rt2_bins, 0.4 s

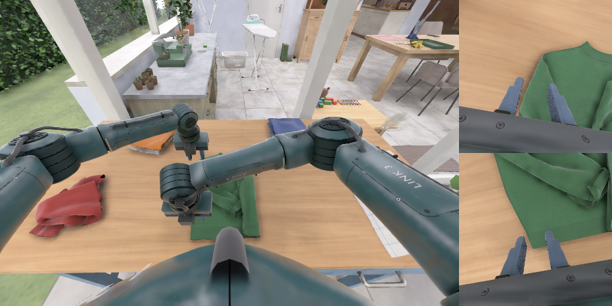R 329 99 895, 15 0 -99, 1 -100 0, 30. L 569 129 892, 17 0 -99, 0 -100 0, 39. Base. Head 0 45. Camera 111 0 1365, 71 0 -70, 0 -100 0

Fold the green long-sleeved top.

0 127 142 106 128 128 128 185 128 122 112 128 128 128 166 128 128 128 128 128
